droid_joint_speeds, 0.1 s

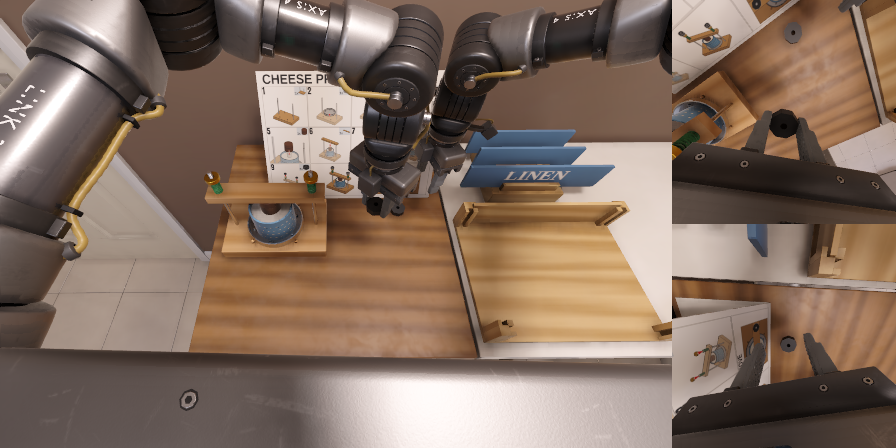R joints 105 19 -127 92 -58 13 -126, 561 -196 120, 0 -1 -100, -95 -31 0, 54. L joints 104 -10 -106 92 -71 13 150, 445 -68 175, 0 -1 -100, -67 -74 0, 34. Torso joints 816. Base. Camera 118 1 636, 52 1 -85, 2 -100 0

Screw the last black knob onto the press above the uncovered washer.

[-0.13, -0.28, -0.16, 0.00, 0.25, -0.13, -0.98, 0.51, 0.40, 0.50, 0.07, 0.57, -0.05, 0.19, 0.35, 0.77, 0.000, 0.000, 0.000, 0.00]
